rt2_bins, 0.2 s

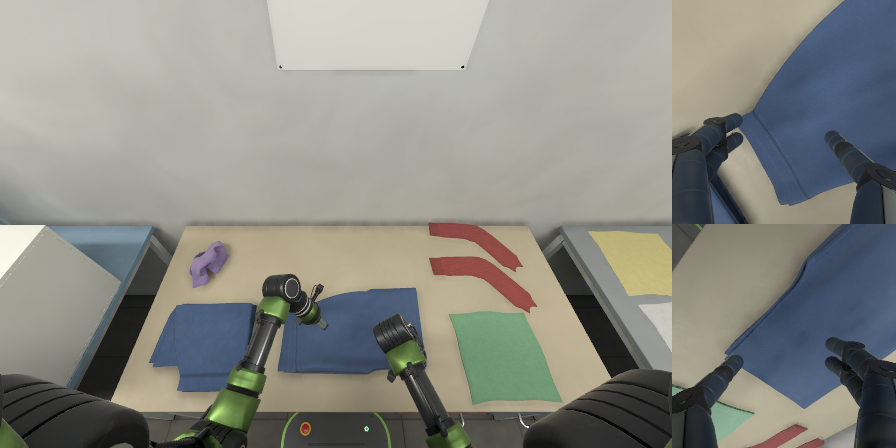R 318 -190 869, 24 0 -97, 57 81 14, 90, tips 0 -54 146, 12 53 146, -12 53 146. L 427 88 877, 23 3 -97, -54 -83 -15, 90, tips 0 54 146, 12 -53 147, -12 -53 147. Base. Head 0 52. Camera 107 0 1761, 62 0 -78, 0 -100 0

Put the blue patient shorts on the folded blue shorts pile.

0 128 143 121 126 137 152 72 128 128 128 128 128 128 128 128 128 144 104 121 124 137 148 72 128 128 128 128 128 128 128 128 128 128 128 128 128 128
